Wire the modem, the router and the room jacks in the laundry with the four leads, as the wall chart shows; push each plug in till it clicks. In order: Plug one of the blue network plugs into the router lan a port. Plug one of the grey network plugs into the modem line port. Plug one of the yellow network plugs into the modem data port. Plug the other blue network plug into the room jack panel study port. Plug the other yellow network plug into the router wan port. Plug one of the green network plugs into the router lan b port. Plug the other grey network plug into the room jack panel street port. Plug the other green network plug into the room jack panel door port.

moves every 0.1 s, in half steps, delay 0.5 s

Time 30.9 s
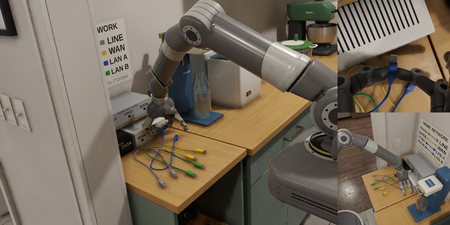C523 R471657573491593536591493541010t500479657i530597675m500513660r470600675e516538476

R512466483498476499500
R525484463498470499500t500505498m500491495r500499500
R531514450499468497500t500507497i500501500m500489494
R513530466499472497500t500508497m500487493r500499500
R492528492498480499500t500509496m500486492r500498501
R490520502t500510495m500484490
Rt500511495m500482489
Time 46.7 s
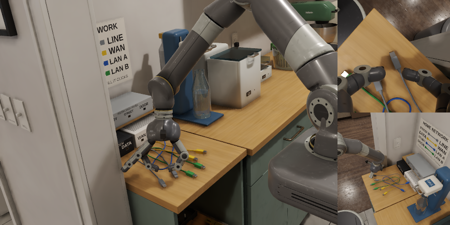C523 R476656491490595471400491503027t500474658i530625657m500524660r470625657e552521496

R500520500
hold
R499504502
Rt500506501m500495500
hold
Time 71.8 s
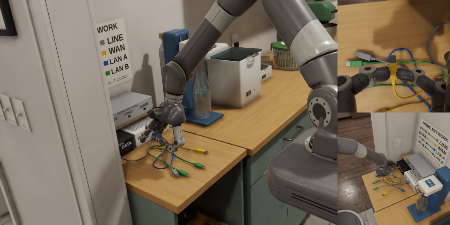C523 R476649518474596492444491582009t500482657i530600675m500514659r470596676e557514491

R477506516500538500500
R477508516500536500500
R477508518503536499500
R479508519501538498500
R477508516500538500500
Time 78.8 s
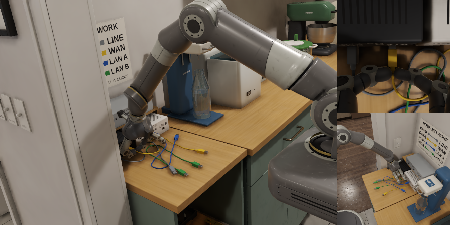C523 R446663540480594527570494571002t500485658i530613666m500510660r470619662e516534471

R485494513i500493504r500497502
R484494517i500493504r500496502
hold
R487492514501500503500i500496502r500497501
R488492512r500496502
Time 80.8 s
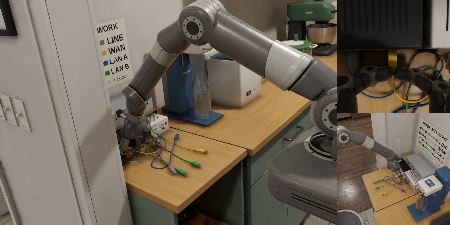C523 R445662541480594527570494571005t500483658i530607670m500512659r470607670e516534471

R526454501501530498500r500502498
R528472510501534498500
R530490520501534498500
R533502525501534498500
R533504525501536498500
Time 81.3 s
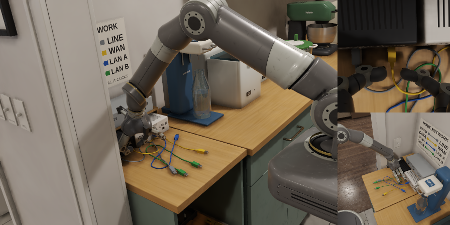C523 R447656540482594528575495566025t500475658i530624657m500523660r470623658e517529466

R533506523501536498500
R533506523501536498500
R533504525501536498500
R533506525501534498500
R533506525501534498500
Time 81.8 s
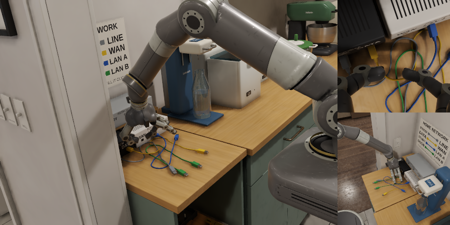C523 R456651544492594533592494539028t500473658i530624657m500525660r470624657e514530461

R533506525501536498500
R532504527501536498500
R532504527501534498500e492522514
R533506525501534498500e493522516
R533506525501534498500
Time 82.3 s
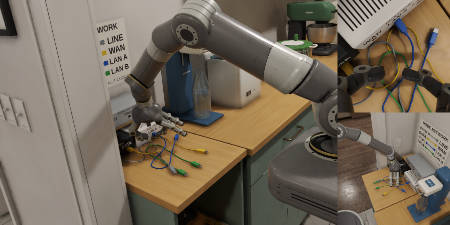C523 R465653551505594533600493505028t500473658i530624657m500525660r470624657e510536460

R533506525501536498500
R534506526501536498500
R534506528501534498500
R531504525500532500500
R520502515500520500500
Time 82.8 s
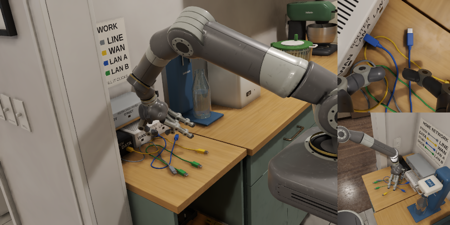C523 R474654558517594530595492471028t500473658i530624657m500525660r470624657e507543463

hold
hold
R510518513
R521536527
R519542526
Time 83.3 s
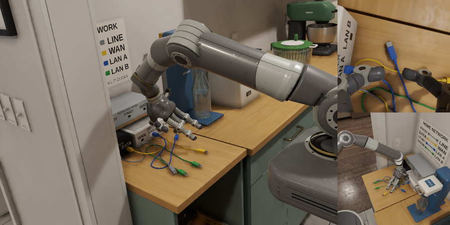C523 R483656565527594523581491442028t500473658i530624657m500525660r470624657e506549469

R510538513500500500500
R503530503
R501522503
R501510503
hold
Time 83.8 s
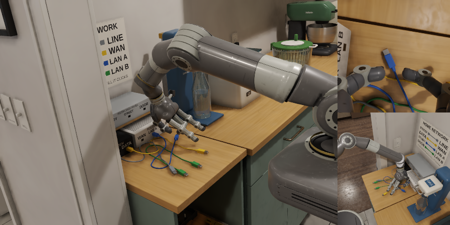C523 R486661569527593523581491442028t500473658i530624658m500525660r470624657e506554473

R501504498
Rt500504501m500496500
Rt500505501m500495500
Rm500495500
Rm500495500
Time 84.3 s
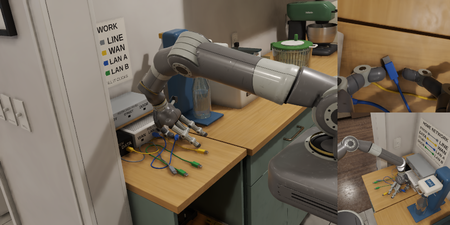C523 R487667570527593523581491442027t500474657i530624658m500525660r470624657e506557474

R503504499t500502501m500495500
Rt500502501m500495500
Rt500503501m500495500
Rt500502499i500499501m500494497r500498502
Rt500506496i500496504m500488493r500496504
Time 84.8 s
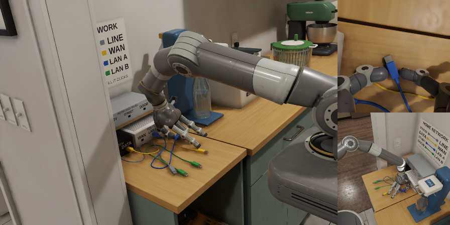C523 R487667570527593523581492442018t500478657i530624658m500520660r470624657e506557474

Rt500509494i500492507m500483489r500493506
R503502499i500491507m500485491r500492506
R501494498t500511495i500492506m500484492r500492506
R501486498t500509496i500492506m500486493r500492506
R500476500t500507497i500492505m500489495r500492505
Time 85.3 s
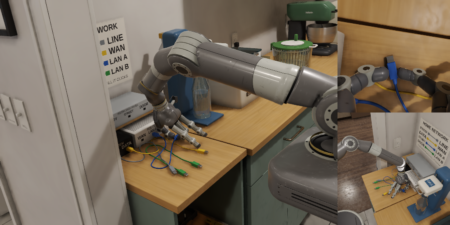C523 R487667570527593523581492442011t500480657i530623658m500515659r470623658e506557474

R500468500t500504498i500492505m500494497r500492505
R500464500i500494504r500492505
R500464500i500493504r500492505
R500476500m500493497r500492505
Ri500497502r500491504
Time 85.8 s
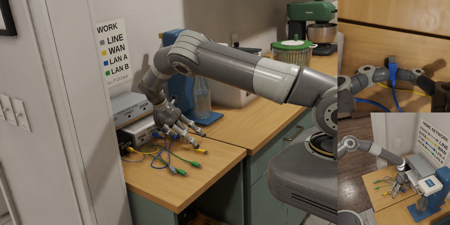C523 R487664570527593523581491442010t500481657i530611668m500514659r470612667e506555474

Ri500497501r500493504
hold
R500496500500498500500i500499500r500497501
R498476499500484500500i500497501
R492458494501470503500
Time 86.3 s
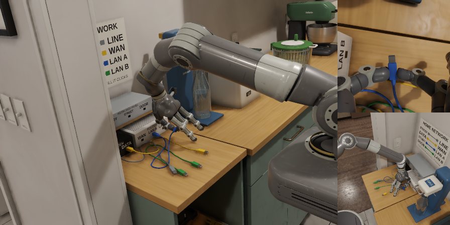C523 R487657570527593523581491442010t500481657i530601674m500514659r470600674e507551473

R480458485502464505500t500505498i500496502m500492497
R466470478501464503500t500506497i500497501m500490495r500501500
R456478476501464503500t500507496m500488494
R452482474501464503500t500508496m500487493
R453482473500464504500t500510495m500485492
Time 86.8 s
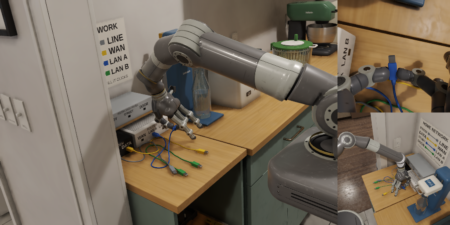C523 R486652569523594526587492452010t500481657i530598675m500514659r470594676e508545470

R451482472500464504500t500511494m500484491
R452482474498464504500
R452482474498464504500t500512494m500482491
R452482474498464504500
R452482474500464504500
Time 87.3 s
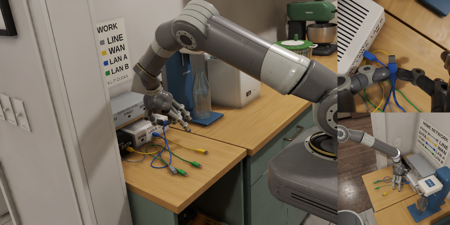C523 R474646563509594533599495485010t500481657i530594676m500514659r470595676e512535464

R452482474499464506500
R452482474498464505500e525480518
R451480476497464503500
R452482474497464503500
R451484476498464504500
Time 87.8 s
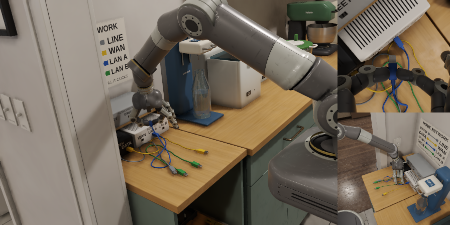C523 R460641556495594534598498520009t500481657i530594676m500514660r470595676e516528463

R450484480498466505500
R451496496496470505500
R458510512497476503500
R475510513
R492504503499496502500
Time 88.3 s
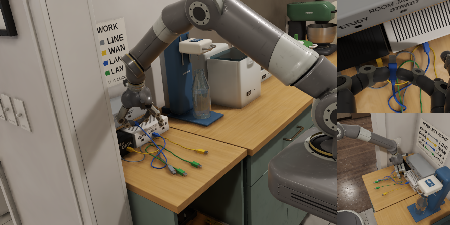C523 R446636549481594528585502553009t500481657i530594676m500514660r470595676e521525467

Rt500510495m500484492r500499500
Rt500507497i500499501m500490495r500498501
R499500502t500505497m500492496
Ri500499500r500500501
Rr500501500
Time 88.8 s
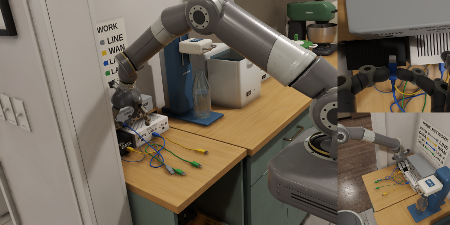C523 R437637549475594522574504567009t500482657i530594676m500514660r470595676e521529473

R499502502i500501500
R490510507500500496500
R481518513501500494500
R476518515501500494500
R479510519
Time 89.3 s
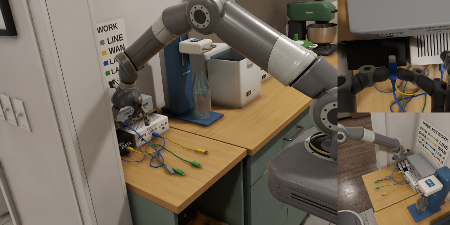C523 R437637549474594522574505567010t500481657i530593677m500514660r470594677e521529474

R482502516501498498500
R486500511
R488500508502502501500
R491500505501508503500
R491500505499510502500
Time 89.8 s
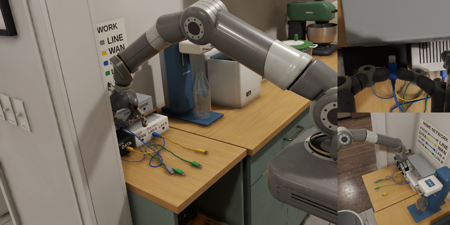C523 R433640552478595522574501567010t500481657i530595677m500514660r470594677e516538476

R491498505500510500500
hold
R497500501t500506497i500500499m500491496
Rt500507497m500489495
Rt500508496m500487494
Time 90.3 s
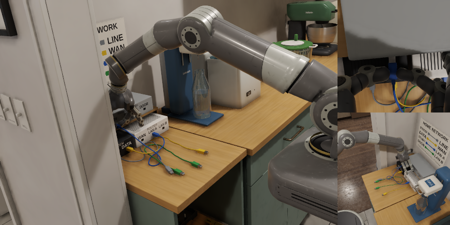C523 R429640555479595523577501564010t500481657i530595677m500514660r470594677e514542477

Rt500510495m500484492r500500499
R495502502t500511494m500483490
R493502506t500512494m500482490
R492500508
R493500506
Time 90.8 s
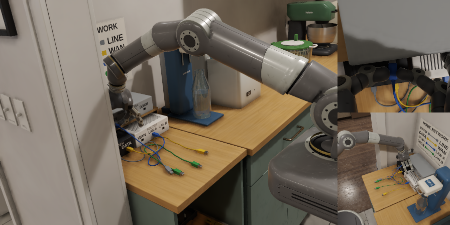C523 R429640555480595524578501562010t500481657i530594676m500514660r470594677e513543476

R493500506
hold
hold
R497500503t500506497m500490495
R500500500t500499500m500499500
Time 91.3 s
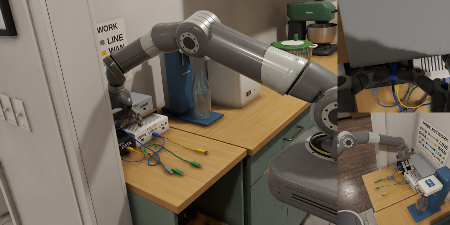C523 R428640555480595524578501562009t500482657i530595676m500514660r470594676e512544477

R501500498t500498500m500501500
R501500498t500497500m500502500
R507500494502492496500t500497500m500503500
R516502489504486495500i500502499m500503500r500502499
R522502486507484494500
R524502485509484495500
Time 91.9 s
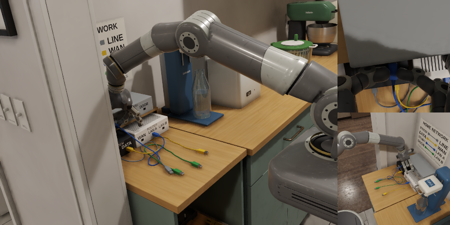C523 R428640555480595524578501562011t500481657i530595676m500515660r470594676e513543476

R516502489
Rt500501500i500511495m500501500r500511495
R500500500i500515491r500519490
Rt500505501i500526483m500495500r500527482
hold
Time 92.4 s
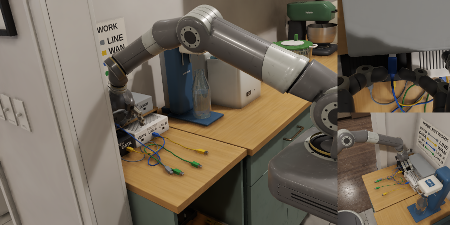C523 R432640553480595526572496570018t500478657i530596675m500518660r470595675e514538474

Rt500505500
Rt500504500m500494500
Rt500504500m500494500
Rt500504500
Rt500499499m500498499
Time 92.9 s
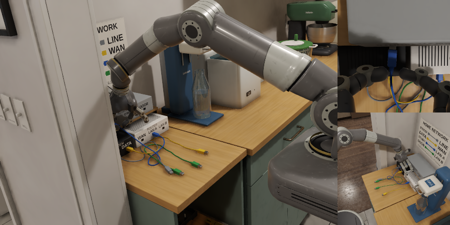C523 R433641552480594527570494571014t500480658i530616664m500517661r470617663e515537473

Rt500500499m500498498r500499502
Rt500502498i500496503m500495497r500496504
R498500504t500502498i500494505m500496497r500493506
R496500505t500504498i500493506m500495498r500493506
R495498507i500492506m500494497r500492506
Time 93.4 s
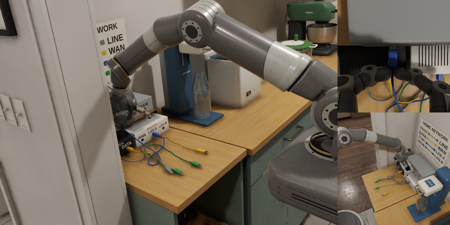C523 R433641552480594527570494571002t500485659i530624658m500510661r470625657e515537473

R493496506t500505498i500492506r500492506
R491494509i500492506m500493497r500492506
R491494511i500492505m500493496r500492505
R490494513i500492505m500492496r500492505
R489494515r500492505
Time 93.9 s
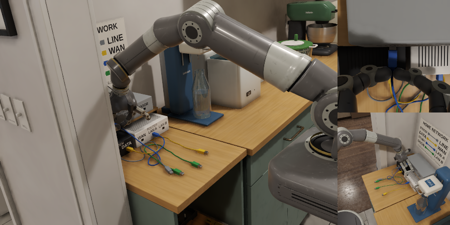C523 R433641552481594527570494571002t500484658i530618662m500509659r470618662e514538473

R490496513i500493504r500492505
hold
hold
R495496507t500504498i500499500m500494496r500501499
R498496504t500499499i500511493m500502498r500511493
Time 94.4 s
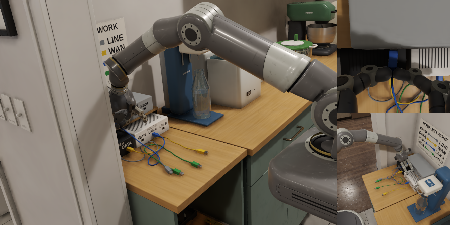C523 R432640553481595526570495571001t500485658i530606671m500509660r470606670e514539474

R502496501t500493501i500520486m500510500r500516490
R504496500t500491502i500522484m500513501r500516489
R505498498t500490502i500514489r500515489
R506496496t500494500i500508494r500511491
R510480491500496500500t500498499m500502500
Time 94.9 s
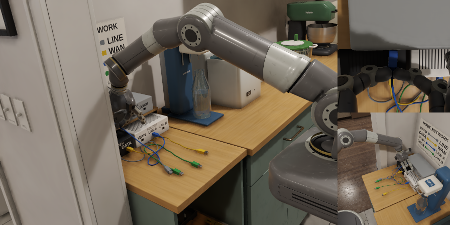C523 R432640553481594526570494571001t500485658i530600674m500509660r470600674e514539474

R518466488500490500500i500502499
R535472485500480500500r500502498
R552488486498470499500
R557502490498464499500r500503497
R556512492500462500500
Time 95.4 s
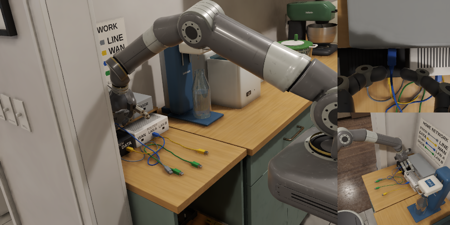C523 R433639553480594527570494571023t500475658i530624657m500522661r470623658e516535473

R554518491500462500500
R554518491498464499500
R555518494498464499500
R557518495498464499500
R556518492500464500500
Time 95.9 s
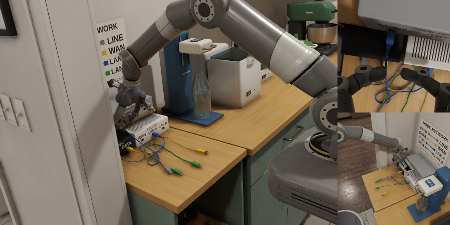C523 R444635549474594521549494587023t500475658i530625657m500522660r470622659e528523476

R554518491500464500500
R552516492498462499500
R546514494498462499500
R538514497498464499500
R532512497498464499500e538512537
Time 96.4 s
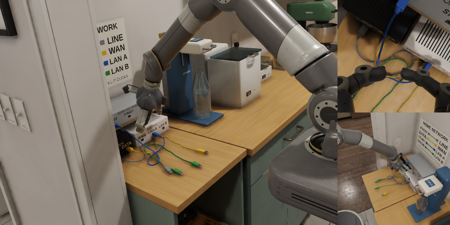C523 R460640546469594511516493599023t500475658i530625657m500522660r470622659e542518485

R525508498500464500500
R522506499500464500500
R521506498500464500500
R519508497498466499500
R512506499498478499500
